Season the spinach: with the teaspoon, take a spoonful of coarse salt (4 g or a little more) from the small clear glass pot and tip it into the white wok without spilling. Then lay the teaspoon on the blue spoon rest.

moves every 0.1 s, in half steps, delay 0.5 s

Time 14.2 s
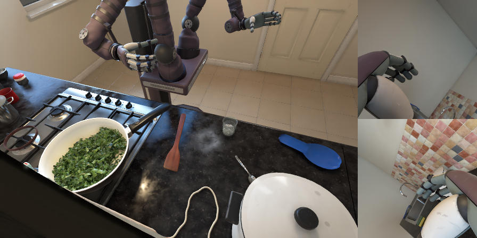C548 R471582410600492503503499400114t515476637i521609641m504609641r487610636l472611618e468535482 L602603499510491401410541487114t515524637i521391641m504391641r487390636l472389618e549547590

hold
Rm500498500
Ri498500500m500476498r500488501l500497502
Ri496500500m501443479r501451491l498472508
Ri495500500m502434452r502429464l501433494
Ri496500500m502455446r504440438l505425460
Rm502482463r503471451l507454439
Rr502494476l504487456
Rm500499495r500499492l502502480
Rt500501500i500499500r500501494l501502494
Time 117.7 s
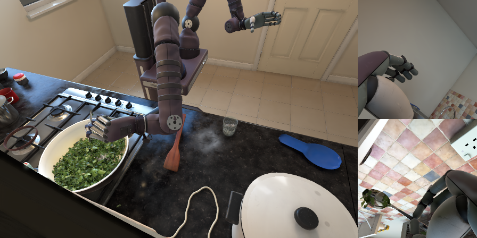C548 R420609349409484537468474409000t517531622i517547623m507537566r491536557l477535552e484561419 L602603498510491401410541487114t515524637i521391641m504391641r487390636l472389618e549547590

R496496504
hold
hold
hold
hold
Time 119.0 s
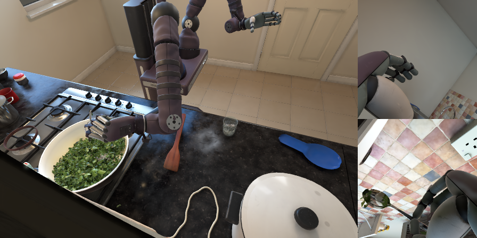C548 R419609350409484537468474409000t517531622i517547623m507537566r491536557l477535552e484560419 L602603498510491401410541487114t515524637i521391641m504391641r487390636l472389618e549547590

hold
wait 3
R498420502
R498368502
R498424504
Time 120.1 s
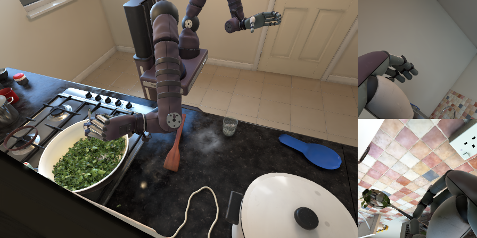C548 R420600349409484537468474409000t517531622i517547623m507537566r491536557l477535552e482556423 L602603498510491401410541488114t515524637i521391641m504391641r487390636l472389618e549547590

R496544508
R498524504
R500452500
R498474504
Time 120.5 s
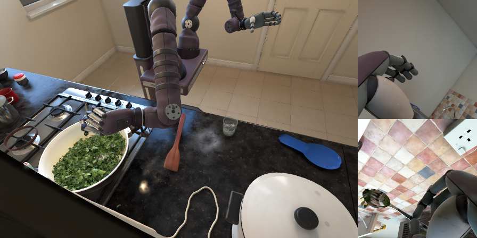C548 R420598349409484537468474409000t517531622i517547623m507537566r491536557l477535552e481555425 L602604498510491401410541488114t515524637i521391641m504391641r487390636l472389618e549547590

R498556506
R498586504
R500552500
R496510504
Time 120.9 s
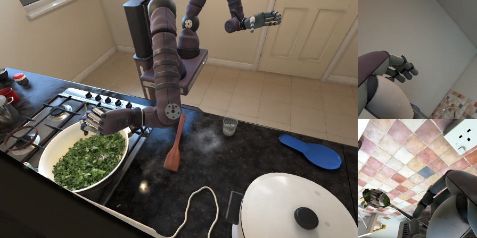C548 R420597349409483537468474409000t517531622i517547623m507537566r491536557l477535552e481555425 L602604498510491401410541488114t515524637i521391641m504391641r487390636l472389618e549547590

hold
hold
R500496502
hold
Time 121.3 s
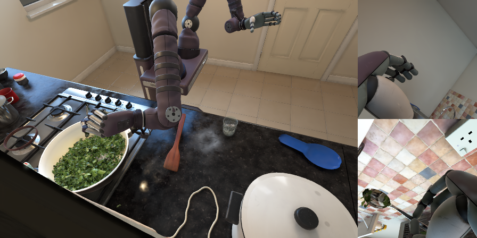C548 R420604349409483537468474409000t517531622i517547623m507537566r491536557l477535552e483558421 L602604498510491401410541488114t515524637i521391641m504391641r487390636l472389618e549547590

hold
hold
hold
R506496504
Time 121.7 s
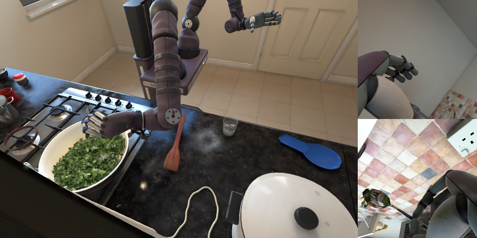C548 R419604350409484537468474409000t517531622i517547623m507537566r491536557l477535552e483558422 L602603498510491401410541487114t515524637i521391641m504391641r487390636l472389618e549547590

R516494505
R534488507500500496500
R554484510498500492500
R580482511493500484500
R602482513489500476500
R619486514485502466500
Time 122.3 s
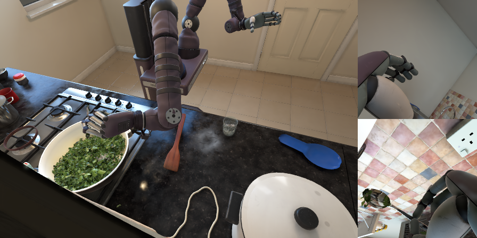C548 R420604350409484537468474409000t517531622i517547623m507537566r491536557l477535552e483558422 L602603498510491401410541487114t515524637i521391641m504391641r487390636l472389618e549547590

R629488514483502461500
R633494516481502457500
R633498514480502455500
R631502514480502453500
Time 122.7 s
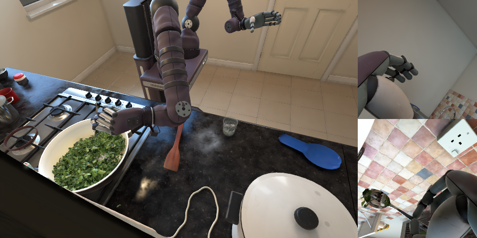C548 R431602351408491537466474410000t517531622i517547623m507537566r491536557l477535552e484555425 L602603498510491401410541487114t515524637i521391641m504391641r487390636l472389618e549547590

R627504514480502453500
R623506514480500453500
R619508514480500453500
R614510512478502451500
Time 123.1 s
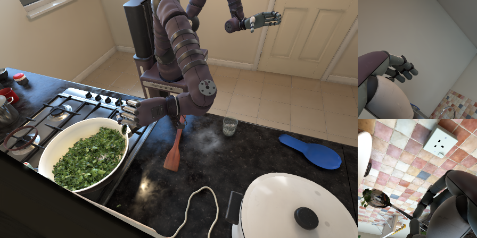C548 R452602353409516537460473413000t517531622i517547623m507537566r491536557l477535552e485553429 L602604498510491401410541487114t515524637i521391641m504391641r487390636l472389618e549547590

R612512512478502451500
R614514510478502451500
R614518512480502453500
R614520512480500453500
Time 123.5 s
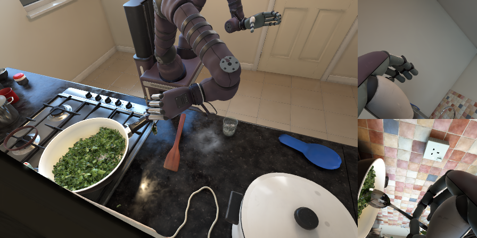C548 R473605354416543534453476415000t517531622i517547623m507537566r491536557l477535552e487552431 L602604498510491401410541487114t515524637i521391641m504391641r487390636l472389618e549547590

R614522512480500451500
R614522512478500451500
R616524512478502451500
R618528512480502453500
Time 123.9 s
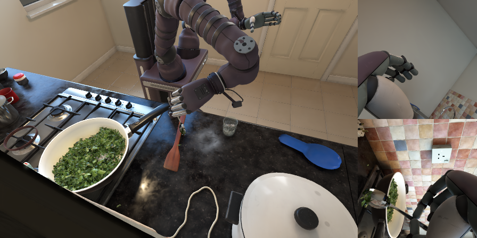C548 R492609356431567529446480418000t517531622i517547623m507537566r491536557l477535552e489551431 L602603499510491401410541487114t515524637i521391641m504391641r487390636l472389618e549547590

R622532512480502453500
R624536512480500453500
R626540512480500453500
R628544512480500453500
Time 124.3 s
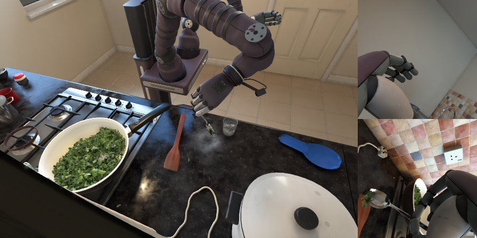C548 R512614357452585520441485420000t517531622i517547623m507537566r491536557l477535552e490551432 L602603499510491401410541487114t515524637i521391641m504391641r487390636l472389618e549547590

R630546512480500455500
R630548512483502457500
R630552512483502461500
R630556510485500466500
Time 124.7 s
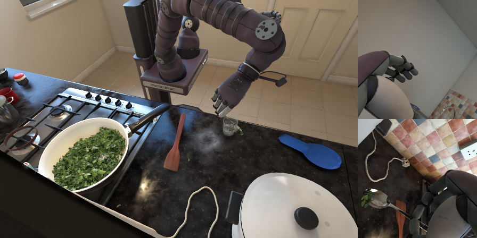C548 R533620358475596510438492422000t517531622i517547623m507537566r491536557l477535552e493552432 L602603499510491401410541487114t515524637i521391641m504391641r487390636l472389618e549547590

R630558508487500470500
R632562506489500476500
R630564504491500482500
R628568504496500488500
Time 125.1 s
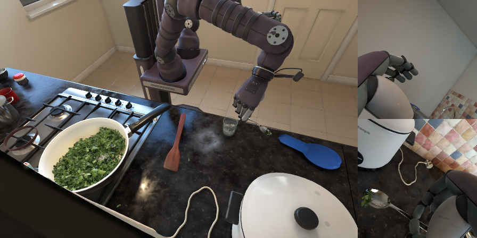C548 R555629359498600501437500422000t517531622i517547623m507537566r491536557l477535552e498554431 L602603499510491401410541487114t515524637i521391641m504391641r487390636l472389618e549547590

R622570502
R612570500
R598570499
R582564499
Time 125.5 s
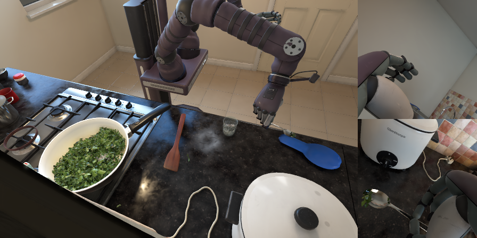C548 R577638359512599495437503422000t517531622i517547623m507537566r491536557l477535552e509561429 L602603499510491401410541487114t515524637i521391641m504391641r487390636l472389618e549547590

R564558498
R546546498
R532536497
R520524497t499506498m500501499
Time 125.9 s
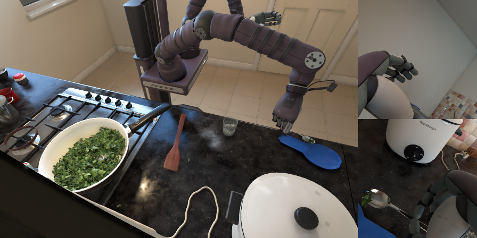C548 R596650359514599494437505423000t517531622i517547623m507537566r491536557l477535552e524575426 L602604499510491401410541487114t515524637i521391641m504391641r487390636l472389618e549547590

R512516498
hold
hold
hold
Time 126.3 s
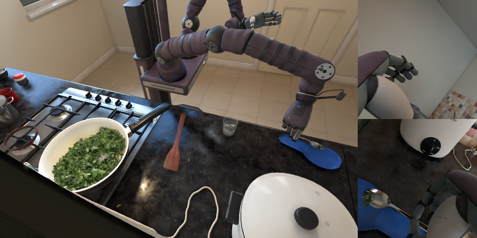C548 R605658359514599494437505422000t517531622i517547623m507537566r491536557l477535552e532587426 L602604499510491401410541487114t515524637i521391641m504391641r487390636l472389618e549547590

R498498502
hold
hold
hold
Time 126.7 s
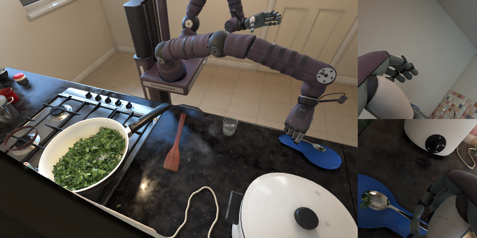C548 R607661358515599494437505422000t516531622i517547623m507538565r491536557l477535552e534590425 L602603499510491401410541487114t515524637i521391641m504391641r487390636l472389618e549547590

R498500500
R500506498498502500500
R502514498498504500500
R502522496498506498500
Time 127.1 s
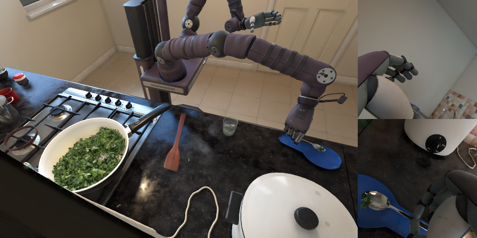C548 R607661358515599494437505422000t516531622i517547623m507538565r491536557l477535552e534590425 L602603499510491401410541487114t515524637i521391641m504391641r487390636l472389618e549547590

R502524496
R502524496500504498500
R500520498
R500518500500502500500
R500512500
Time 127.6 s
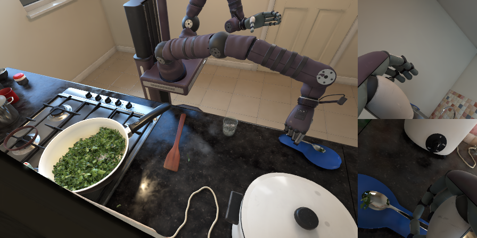C548 R607663358515599493436504423000t516531622i517547623m507538565r491536557l477535552e535591425 L602604499510491401410541487114t515524637i521391641m504391641r487390636l472389618e549547590

R498506500
R498502500
Rt500505498i501495497m500499502r500500501l500500501
Rr500499502l500500502
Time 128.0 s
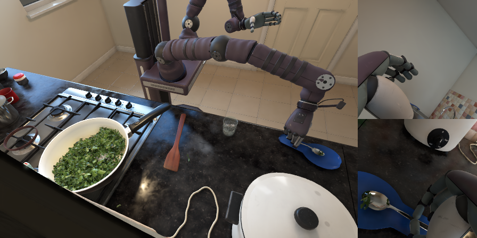C548 R608667357515599493435505425000t516531622i517547623m507538565r491536557l477535552e536594425 L602604499510491401410541487114t515524637i521391641m504391641r487390636l472389618e549547590

hold
Rm500500502r500499502l500499502
hold
Rt500504499i501496498m500500501
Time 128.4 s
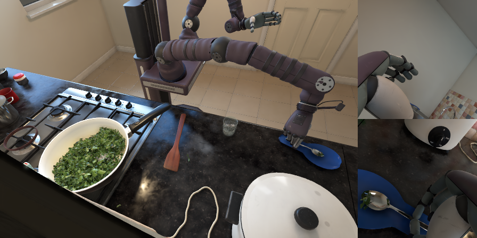C548 R608668357515599492434504425000t516531622i517547623m507538566r491536557l477535552e536595425 L602603499510491401410541487114t515524637i521391641m504391641r487390636l472389618e549547590

Rt500501499i500499499m500500499r500500499l500501499
R498498502t500499500i500501500
Rt499496500i499503500
Rt499494501i499505500
Rt499492501i498511500m500501504r500498505l500498504
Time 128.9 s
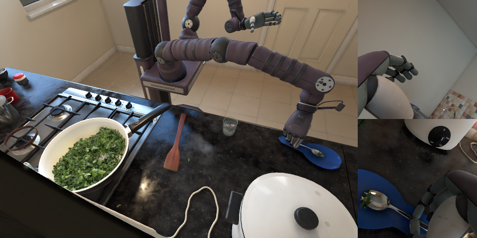C548 R608668357515599492434504425000t516531622i517547623m507537568r491535560l477534554e536595425 L602603499510491401410541487114t515524637i521391641m504391641r487390636l472389618e549547590

Rt500497499i499509499m500499507r500498507l500498505
Rm500499507r500498508l500498506
Rm500499507r500499506l500498505
Rm500499506
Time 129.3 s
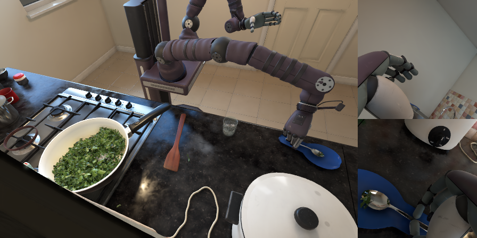C548 R608668357515599492434504425001t516527622i517550624m507537567r491535559l477535553e536595425 L602603499510491401410541487114t515524637i521391641m504391641r487390636l472389618e549547590

Rr500500502l500499502
Rl500500501
hold
hold
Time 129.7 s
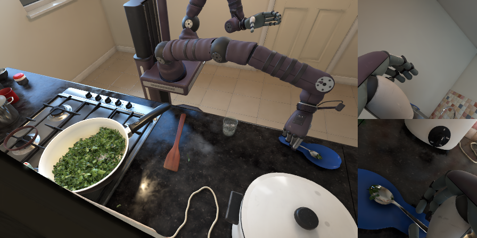C548 R608668357515599492434504425008t516524621i516559623m507536575r491532568l477533560e536595425 L602603499510491401410541487114t515524637i521391641m504391641r487390636l472389618e549547590

hold
Rm500500501
hold
hold
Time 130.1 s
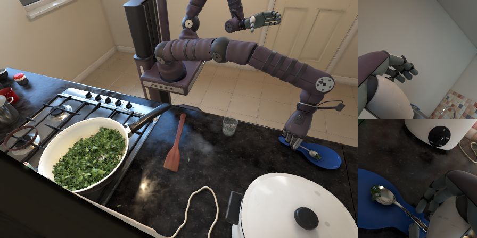C548 R608668357515599492434504425008t516524621i516560623m507535579r491532570l477532562e536595425 L602603499510491401410541487114t515524637i521391641m504391641r487390636l472389618e549547590

hold
R498498500
hold
hold
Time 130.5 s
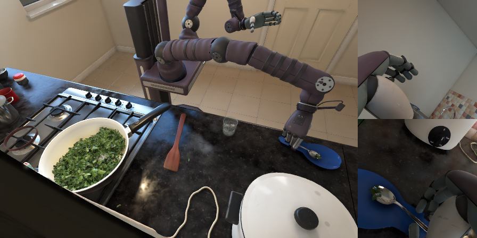C548 R608668357515599492434504425008t516524621i516560623m507535580r491532570l477532562e536595425 L602603499510491401410541487114t515524637i521391641m504391641r487390636l472389618e549547590

hold
hold
hold
hold
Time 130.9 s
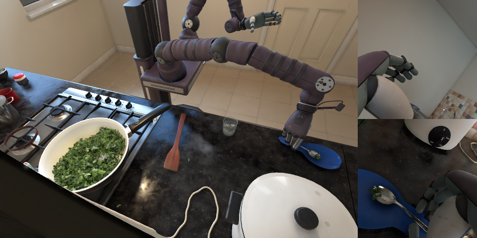C548 R608668357515599492434504425008t516524621i516560623m507535580r491532570l477532562e536595425 L602603499510491401410541487114t515524637i521391641m504391641r487390636l472389618e549547590

hold
R498498502
hold
hold
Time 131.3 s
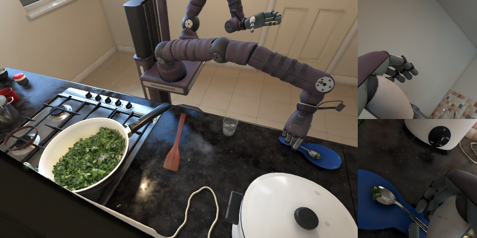C548 R608668357515599492434504425008t516524621i516560623m507535580r491532570l477532562e536595425 L602603499510491401410541487114t515524637i521391641m504391641r487390636l472389618e549547590

hold
hold
hold
hold
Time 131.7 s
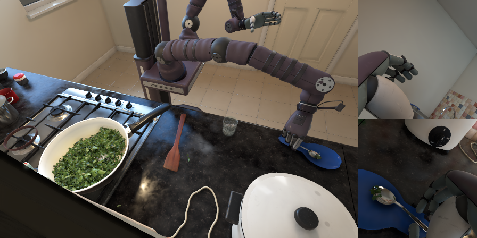C548 R608668357515599492434504425008t516524621i516560623m507535580r491532570l477532562e536595425 L602603499510491401410541487114t515524637i521391641m504391641r487390636l472389618e549547590

hold
hold
hold
hold
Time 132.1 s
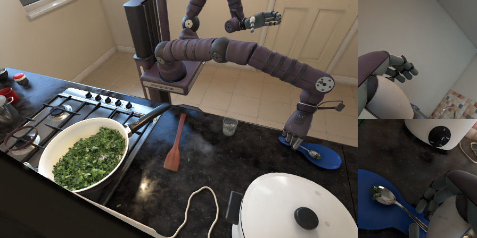C548 R608668357515599492434504425008t516524621i516560623m507535580r491532570l477532562e536595425 L602603499510491401410541487114t515524637i521391641m504391641r487390636l472389618e549547590

hold
hold
hold
hold
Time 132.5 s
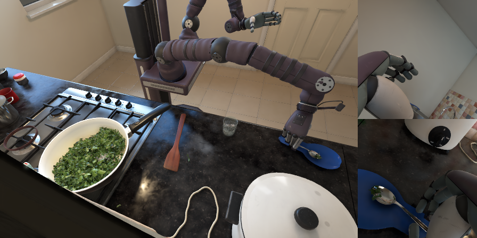C548 R608668357515599492434504425008t516524621i516560623m507535580r491532570l477532562e536595425 L602603499510491401410541487114t515524637i521391641m504391641r487390636l472389618e549547590

hold
hold
hold
hold
hold
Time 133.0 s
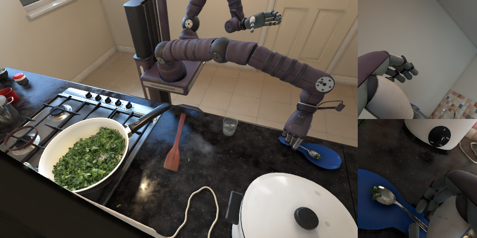C548 R608668357515599492434504425008t516524621i516560623m507535580r491532570l477532562e536595425 L602603499510491401410541487114t515524637i521391641m504391641r487390636l472389618e549547590

hold
hold
hold
hold
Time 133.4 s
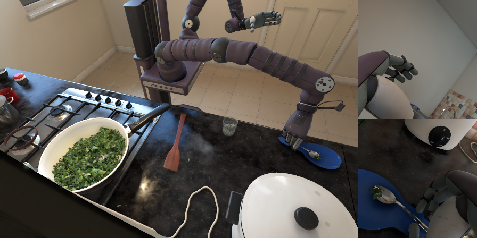C548 R608668357515599492434504425008t516524621i516560623m507535580r491532570l477532562e536595425 L602603499510491401410541487114t515524637i521391641m504391641r487390636l472389618e549547590

hold
hold
hold
hold
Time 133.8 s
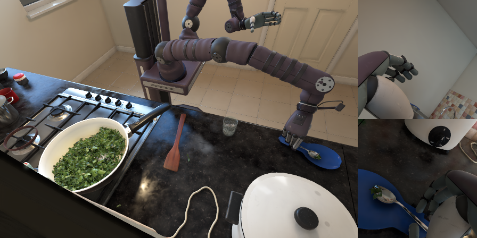C548 R608668357515599492434504425008t516524621i516560623m507535580r491532570l477532562e536595425 L602603499510491401410541487114t515524637i521391641m504391641r487390636l472389618e549547590

hold
hold
R498496502t500499500i500501500
R498486502t499489501i499513500
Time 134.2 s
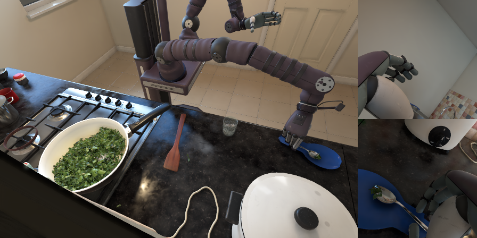C548 R608668357515599492434504425008t516524621i516560623m507535580r491532570l477532562e536595425 L602603499510491401410541487114t515524637i521391641m504391641r487390636l472389618e549547590

R496472504t499483510i497524516
R492446508498500498500t499478517i499521516
R484420515496500494500t500485514
R471400527492500490500e457394525
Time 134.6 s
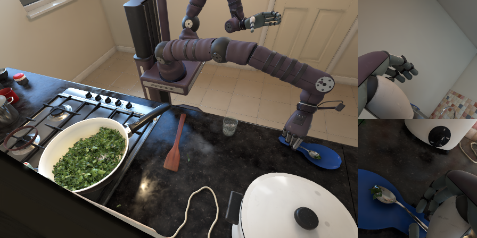C548 R608668357515599492434504425008t516524621i516560623m507535580r491532570l477532562e536595425 L602603499510491401410541487114t515524637i521391641m504391641r487390636l472389618e549547590

R459390539488500486500
R446392556483500483500t500499500
R436398566479502479500t500499500
R428410574479500475500
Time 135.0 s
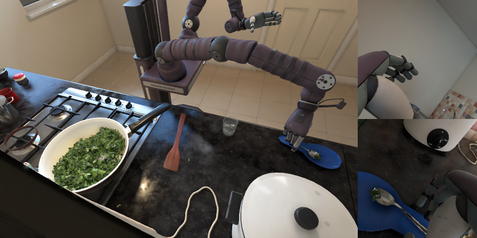C548 R608663357516598492434504425040t515504635i514583638m507535580r491532570l477532562e534590425 L602604499510491401410541487114t515524637i521391641m504391641r487390636l472389618e549547590

R427422577477500475500
R430438572479500477500
R440454564481500481500
R454468548487500484500
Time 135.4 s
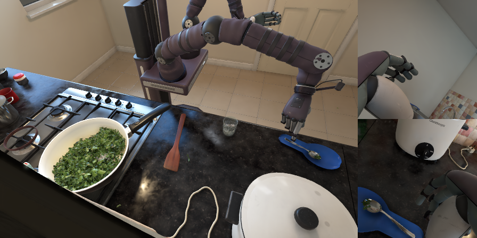C548 R602646363523596485435504424045t515500638i515584639m507535580r491532570l477532562e522568432 L602603499509491401410541487114t515524637i521391641m504391641r487390636l472389618e549547590

R467480531492500490500
R481488519
hold
hold
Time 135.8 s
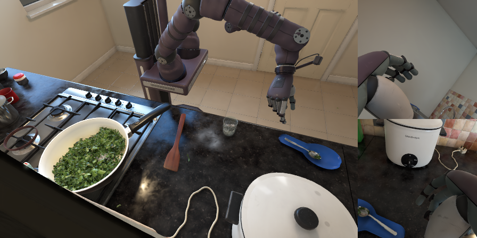C548 R592634374537589473435504424045t515499638i515584639m507535580r491532570l477532562e506552439 L602603499509491401410541488114t515524637i521391641m504391641r487390636l472389618e549547590

hold
hold
hold
hold
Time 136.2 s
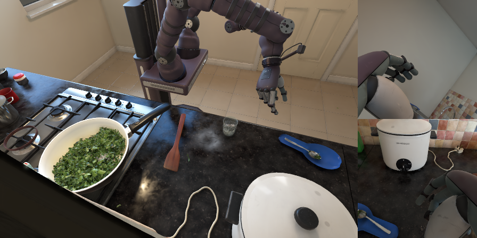C548 R587630379542585469435504424045t515499638i515584639m507535580r491532570l477532562e500549442 L602603499510491401410541487114t515524637i521391641m504391641r487390636l472389618e549547590

R498498500
hold
hold
hold
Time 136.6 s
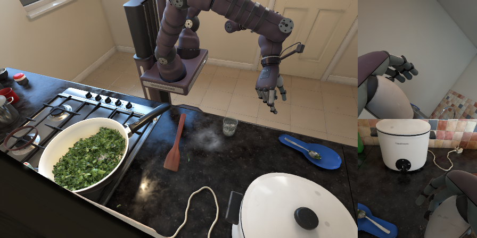C548 R587630379542585469435504424045t515499638i515584639m507535580r491532570l477532562e500549442 L602604499510491401410541487114t515524637i521391641m504391641r487390636l472389618e549547590

hold
hold
hold
hold
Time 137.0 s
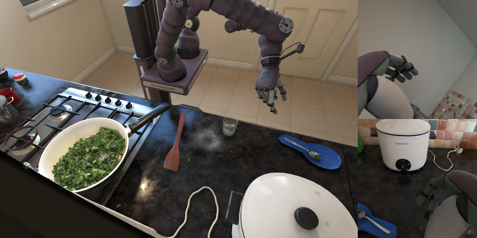C548 R587630379542585469435504424045t515499638i515584639m507535580r491532570l477532562e500549442 L602603499510491401410541487114t515524637i521391641m504391641r487390636l472389618e549547590

hold
hold
hold
hold
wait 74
done
